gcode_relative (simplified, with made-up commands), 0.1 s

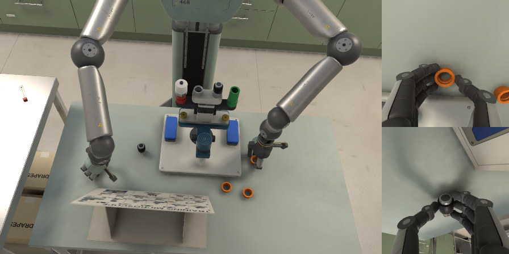R 566 -363 25, -21 -27 -94, 79 -61 0, 26, tips 0 -21 144, 23 19 146, 0 23 147, -23 16 145. L 492 266 22, 0 -1 -100, 100 -1 0, 36, tips 0 26 145, 23 -21 146, 0 -27 147, -23 -21 146. Base. Camera 1100 -31 1182, -54 2 -84, -4 100 5

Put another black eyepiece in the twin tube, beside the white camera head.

T1 G91 G1 X0.2 Y-0.6 Z2.3 A0.0 B0.0 C0.0 S11.7
T2 G91 G1 X0.0 Y0.0 Z0.0 A0.0 B0.0 C0.0 S21.6
